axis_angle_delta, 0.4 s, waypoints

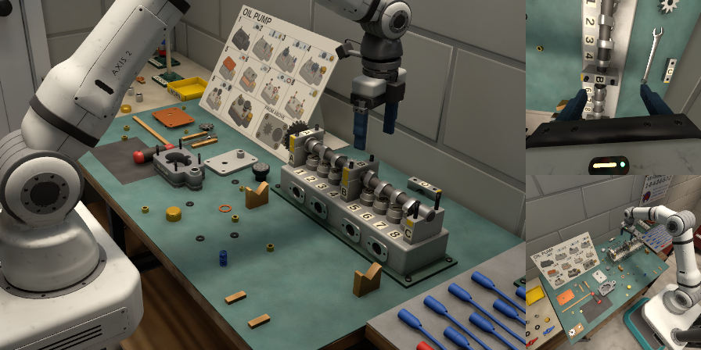R 664 -68 190, 0 -2 -100, 97 23 0, 86. Base. Camera -135 -857 709, 50 72 -48, 83 -56 1

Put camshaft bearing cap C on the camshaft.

position: 8.6 0.2 -3.0; rotation: -0.14 -0.09 0.99 42.6; gripper: 8.9
base: 0.1 0.0 0.0
